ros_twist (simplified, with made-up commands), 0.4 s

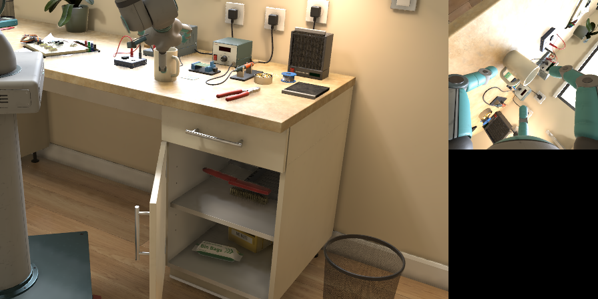R 514 321 888, 16 81 -56, 11 55 83, 119, tips 0 -69 179, 60 35 179, -60 35 179. Camera 233 -1440 1267, 25 89 -37, 97 -25 5

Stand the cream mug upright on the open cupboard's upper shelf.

twist: {linear: {x: 0.018, y: 0.088, z: -0.066}, angular: {x: -0.02, y: 0.01, z: 0.00}}
gripper: {position: 0.119}
thumb: {thumb_x: 0.000, thumb_y: 0.000, thumb_z: 0.000}
index: {index_x: 0.000, index_y: 0.000, index_z: 0.000}
middle: {middle_x: 0.000, middle_y: 0.000, middle_z: 0.000}
